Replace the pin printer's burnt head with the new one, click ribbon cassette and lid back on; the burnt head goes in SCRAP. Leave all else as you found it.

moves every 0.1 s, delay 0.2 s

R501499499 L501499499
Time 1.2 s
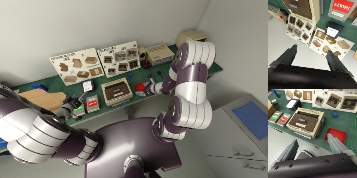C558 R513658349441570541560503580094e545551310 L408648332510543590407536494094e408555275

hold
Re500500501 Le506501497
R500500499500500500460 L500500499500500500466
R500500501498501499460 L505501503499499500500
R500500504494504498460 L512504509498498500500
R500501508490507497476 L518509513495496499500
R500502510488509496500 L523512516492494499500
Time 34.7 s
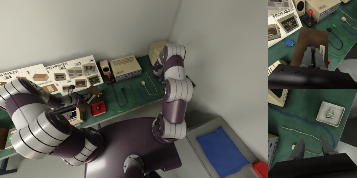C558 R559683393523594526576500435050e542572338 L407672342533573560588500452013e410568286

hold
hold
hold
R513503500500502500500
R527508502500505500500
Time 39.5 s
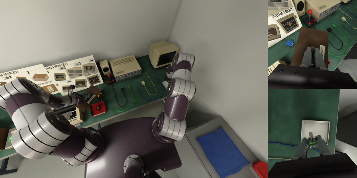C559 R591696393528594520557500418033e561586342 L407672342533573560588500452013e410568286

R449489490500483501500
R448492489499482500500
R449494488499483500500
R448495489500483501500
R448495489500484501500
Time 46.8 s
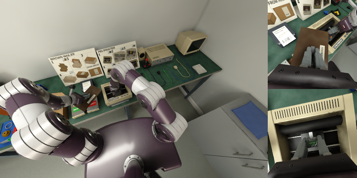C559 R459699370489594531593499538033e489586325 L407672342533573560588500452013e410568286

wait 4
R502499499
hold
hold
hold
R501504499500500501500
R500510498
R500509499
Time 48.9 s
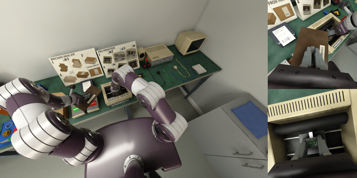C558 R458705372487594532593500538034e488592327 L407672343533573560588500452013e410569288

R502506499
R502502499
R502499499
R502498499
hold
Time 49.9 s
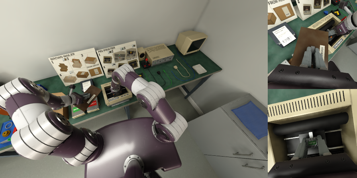C559 R459705371488594531593500538035e489591326 L407672342533573560588500452013e411568286

hold
R502497498
R502487499
R502475500
R508466504501501501500
R516462511502502501500
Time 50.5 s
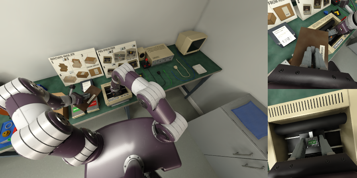C559 R459703371488594531593500538044e489589325 L407672342533573560588500452013e411568286

R527471520503503501500
R535484527505503502500
R537495530505504502500
R536501529505505502500
R536504529506505501500
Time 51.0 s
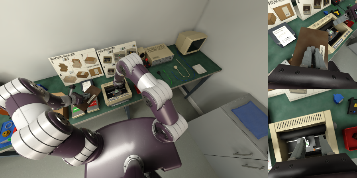C558 R469687379487592537594500534044e499576327 L407672342533573560588500452013e411568286

R537505530507505502500
R538505530508505502500
R540505532508505502500
R541506533508506501500
R540507532507506501500
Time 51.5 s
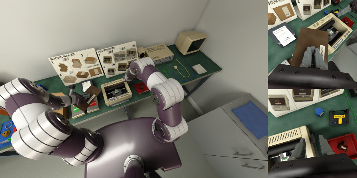C559 R489690395487587547597500526044e513585329 L407672342533573560588500452013e410568286

R540510532507505501500
R538513531507504501500
R532517526506504501500
R525521519505503501500
R515519510503502500500
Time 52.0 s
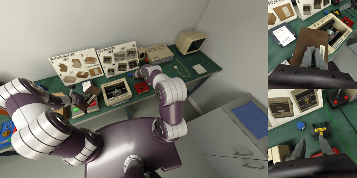C559 R508694411490581558598500517044e525599331 L407672342533573560588500452013e410568286

R506513504502502500500
R501506501
R500502499501500500500
hold
hold
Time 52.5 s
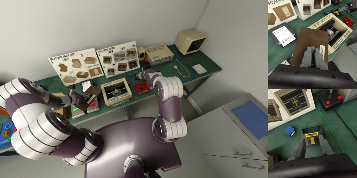C559 R517704419492577563599500513044e529611332 L407672342533573560588500452013e410568286

hold
hold
R500499499
hold
R500499499
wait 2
R500506500500500500472
R500513501
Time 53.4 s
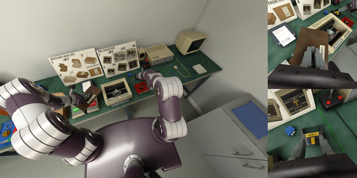C559 R517704419492577563599500513044e529612332 L407672342533573560588500452013e410568286

R500515501
R500513501
R500510501
R500508500
R501504499
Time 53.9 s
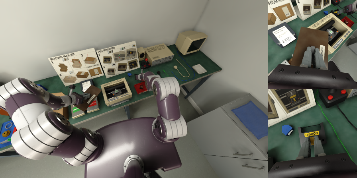C559 R516711420492577563599500513016e529618333 L407672342533573560588500452013e410568286

hold
hold
hold
R500499499500500500484
hold
R501499499
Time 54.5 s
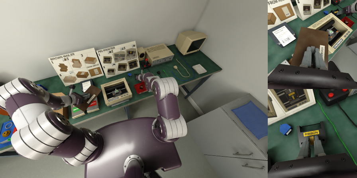C559 R516712420492577563599500513016e529620333 L407672342533573560588500452013e410568286

hold
R501493499
R500481499500499500500
R498469496499498500500
R494460492497498499500
R487457486497497499500
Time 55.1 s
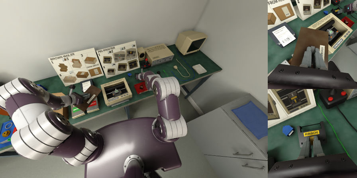C559 R516707420491577563599500514013e529617333 L407672342533573560588500452013e410568286

R479461477496496499500
R472469470495496499500
R468478466495496499500
R466485464495495500500
R465488462495495499500
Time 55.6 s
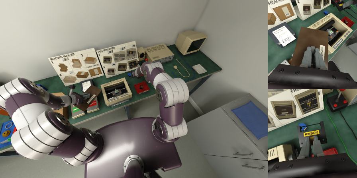C559 R506688409489581557598499520013e524592331 L407672342533573560588500452013e410568286

R464490461495495499500
R463491461495495499500
R464492461495495499500
R464491461495495499500
R465491461495495499500
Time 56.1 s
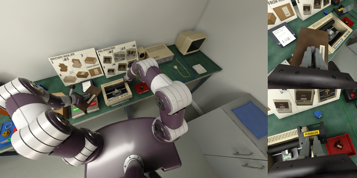C559 R488683392487586550596499527013e514580323 L407672342533573560588500452013e410568286

R465492461496496499500
R465496462496496499500
R467504465496497499500
R475514473497497500500
R488521485
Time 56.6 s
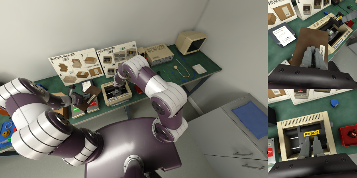C558 R466679370485590541593499536013e502571316 L407672342533573560588500452013e410568286

R497522493
R500518498
R501512499
R501505499
hold
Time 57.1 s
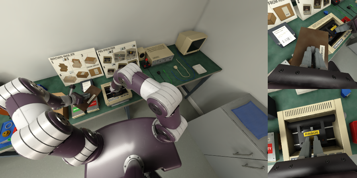C559 R461690365484591539593500537013e496579314 L407672342533573560588500452013e410568286

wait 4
R502499499
hold
hold
hold
R502503499
R502507498500501500500
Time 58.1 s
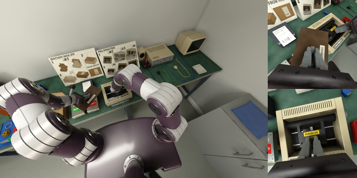C558 R461691365484591539593500538013e496581314 L407672342533573560588500452013e410568286

R502507498
R501505498
R501504499
R502505499
R502507499
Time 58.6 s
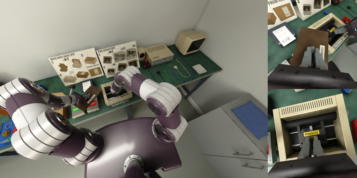C559 R461694364485591539593500537013e496583314 L407672342533573560588500452013e410568286

R501508499
R501510499
R501513499
R502514499
R502514499498500500500
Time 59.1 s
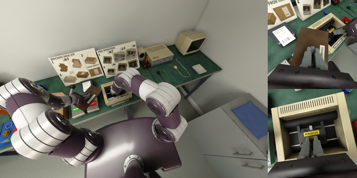C558 R460696365484590540593500537013e495586315 L407672343533573560588500452013e410568287

R502510499
R502506499
R501502499
R501499499
hold
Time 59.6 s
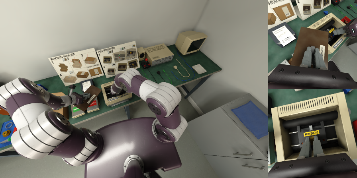C558 R461696365484590540593500537013e496586314 L407672342533573560588500452013e410568287

hold
hold
hold
R501499499499500500510
R501499499499500500504
hold
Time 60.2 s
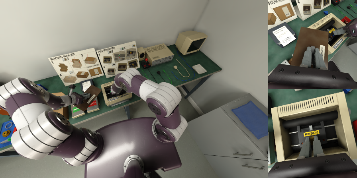C558 R461696365484590540593500537013e496586314 L407672342533573560588500452013e410568286

hold
R501492498
R502479499500502501500
R508469501501506501500
R519464504503511501500
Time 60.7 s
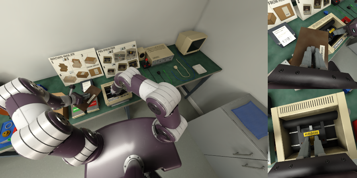C559 R461695364485591539593500537017e496584314 L407672342533573560588500452013e411568286

R528467506505515501500 L508499502500502500500
R534475508506517501500 L519500507500504500500
R537485509505518500500 L531501512500508501500
R538490510505518500500 L543501517500513501500
R538493509506518500500 L548501520500517500500
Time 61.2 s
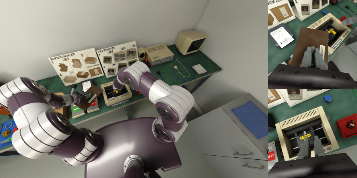C558 R471678367491587548599501517017e504572309 L411673344535573559586499450013e412568288

R537495509506518499500 L548501519501518500500
R537495508506518499500 L547501518501519500500
R538495507506518498500 L545501517501518500500
R539495507505518498500 L546502517501518500500
R540495508505518498500 L547504519501519500500
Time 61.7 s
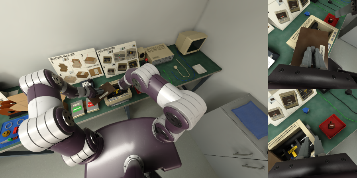C559 R488675372507583556599501487017e511572306 L432674353548573548570500429013e421571299

R541495508505517498500 L544510518500517500500
R541495509505515497500 L538517515500514500500
R535496507504512497500 L527520510501509500500
R526496504503509498500 L513519504501504500500
R516497501502505499500 L503513500
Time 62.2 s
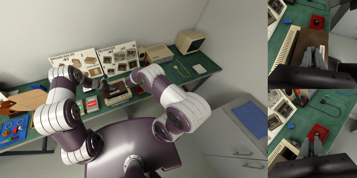C559 R511672376529576558589500454017e516573307 L458679364562574528540501409013e431578312

R506498499e504505497 L499505498e499505503
R502499499500501499500
L500499499
hold
hold
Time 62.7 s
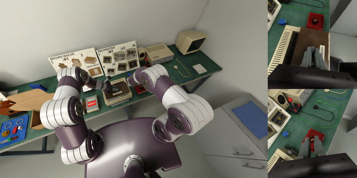C559 R519671378536574557585500447017e519574307 L462685365563573526537501407013e433583315

hold
R500499498 L499499498
hold
hold
R500500499
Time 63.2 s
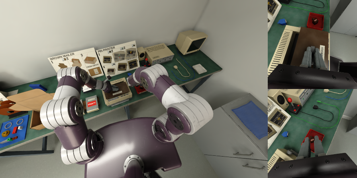C559 R519671378536574557585500447017e518574307 L461685365563573526537501407013e433583315

hold
R500499499 L500500499
L500504499499500499500
L500508499
L500507499500500499500
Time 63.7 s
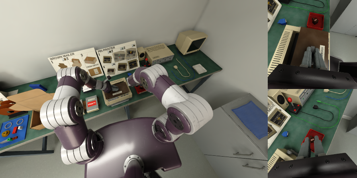C559 R519671378536574557585500447017e518574307 L461685365563573526537501407013e433583315

L500505499
L500504499
L500505499
L501506499
L500507499
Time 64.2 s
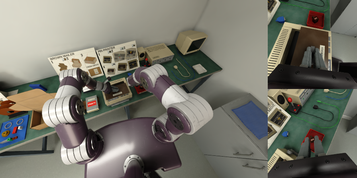C559 R519671378536574557585500447017e518574307 L461689365564573525537500407013e432587316

L500510499
L500513499
L500514499
hold
L500511499
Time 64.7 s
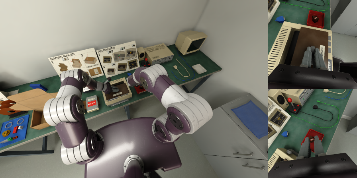C558 R518671379536574557585500447017e517574309 L461691367564572526537501407013e431589319

L500507499
L500503499
L500501499
L500500499
hold
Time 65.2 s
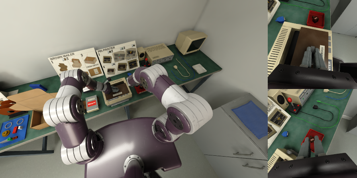C558 R519671378536574557585500447017e518574308 L461690366564572526537501407013e431589317

hold
L500499499500500500500
hold
hold
hold
hold
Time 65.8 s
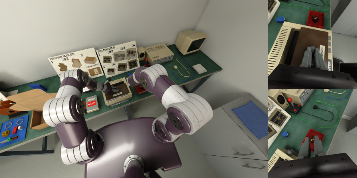C559 R519671378536574557585500447017e518574307 L461690365564572526537501407013e432588317

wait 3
R500499499500500500540 L500499499500500500540
R500499499500500500540 L500499499500500500540
R501500499500500500538 L500499499500500500540
L501499499500500500521
hold
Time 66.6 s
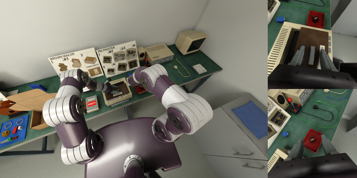C559 R519671378536574557585500447057e518574307 L461690365564572526537501407058e432588317

R500499499
L500497498
L499488498499500501500
L498478497499499501500
L494469490499495500500
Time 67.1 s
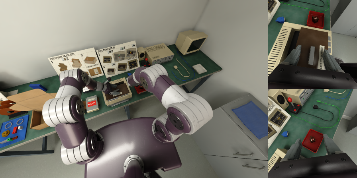C559 R519671378536574557585500447070e518574307 L461689365564572526537500407070e432588316

L488466481499491500500
L483470473500489500500
L480477468500488500500
L480482469500490500500
L482486473499492500500
